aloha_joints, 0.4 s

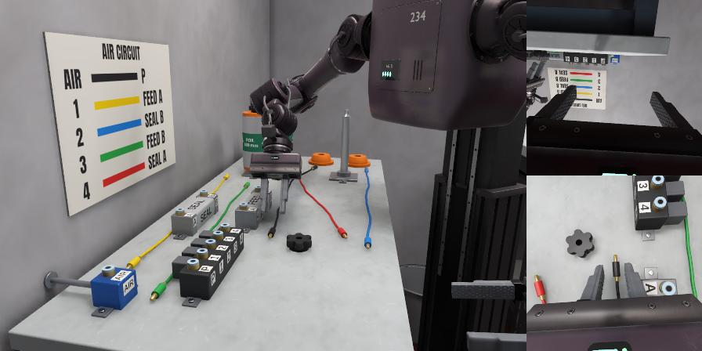R joints 7 61 -31 133 -58 -27 -112, 358 -115 60, 29 47 -84, 83 -55 -2, 30. L joints -25 89 -66 103 70 35 -115, 297 343 62, 77 -62 -14, 63 78 4, 110. Torso joints 742. Base. Camera 700 656 356, -37 -89 -26, -92 38 -1
[-0.440, 1.562, -1.143, 1.801, 1.227, 0.611, -2.011, 1.00, 0.130, 1.059, -0.535, 2.319, -1.019, -0.476, -1.950, 0.27, 0.742, 0.000, 0.000, 0.000]

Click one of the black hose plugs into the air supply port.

[-0.439, 1.561, -1.143, 1.800, 1.226, 0.611, -2.011, 1.00, 0.115, 1.066, -0.544, 2.329, -1.009, -0.512, -1.954, 0.27, 0.742, 0.000, 0.000, 0.000]
